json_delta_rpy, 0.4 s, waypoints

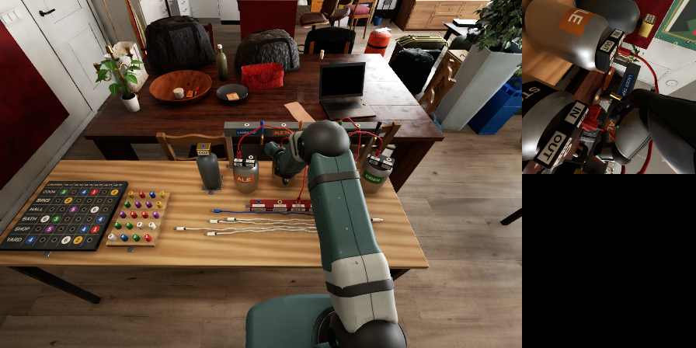R 782 74 247, 78 -47 -41, 53 85 2, 13, tips 18 27 106, 17 67 108, 6 43 74. Base. Camera 19 172 949, 65 -1 -76, -1 -100 0

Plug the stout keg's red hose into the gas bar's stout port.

{"arm": {"position": {"x": -149.7, "y": -11.8, "z": 11.6}, "rotation": {"roll": 17.5, "pitch": 11.5, "yaw": -6.2}, "thumb": {"thumb_x": 0.1, "thumb_y": -0.4, "thumb_z": 0.0}, "index": {"index_x": 0.0, "index_y": 0.1, "index_z": -0.1}, "middle": {"middle_x": -0.1, "middle_y": 0.0, "middle_z": 0.1}}}
